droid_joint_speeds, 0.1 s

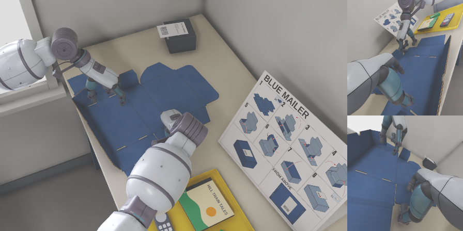R joints 52 19 -38 67 68 -64 -49, 787 -53 11, 3 9 -100, 40 91 10, 30, tips 24 24 134, 24 93 135, 8 54 93. L joints 35 28 -21 97 50 -75 -24, 690 179 65, 0 -1 -100, -68 73 -1, 54, tips 21 -7 153, 22 -109 154, 8 -54 93. Torso joints 554. Base. Camera 300 -715 1141, 38 50 -77, 80 -61 0

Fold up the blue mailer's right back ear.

[0.00, 0.00, 0.00, -0.01, 0.00, 0.00, 0.00, 0.75, 0.000, 0.000, 0.000, 0.000, 0.000, 0.000, 0.000, 0.000, 0.000, -0.11, -0.03, -0.03, -0.11, -0.04, 0.18, -0.10, 0.55, 0.000, 0.000, 0.000, 0.000, 0.000, 0.000, 0.000, 0.000, 0.000, 0.000, 0.000, 0.000, 0.00]
